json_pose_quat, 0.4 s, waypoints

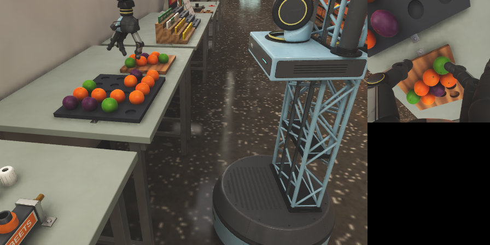R 712 -279 926, 1 0 -100, 80 -60 1, 69, tips 0 -47 176, 30 123 158, 0 45 178, -30 124 158. Camera 448 1068 1318, 1 -86 -51, -100 0 -2
{"arm": {"position": [0.712, -0.279, 0.926], "rotation": [0.003, 0.895, 0.445, 0.005], "gripper": 0.069, "thumb": [0.000, -0.047, 0.176], "index": [0.030, 0.123, 0.158], "middle": [0.000, 0.045, 0.178], "ring": [-0.030, 0.124, 0.158]}}

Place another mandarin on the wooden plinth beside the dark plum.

{"arm": {"position": [0.668, -0.132, 0.937], "rotation": [-0.002, 0.844, 0.536, 0.005], "index": [0.030, 0.125, 0.156], "ring": [-0.030, 0.124, 0.157]}}
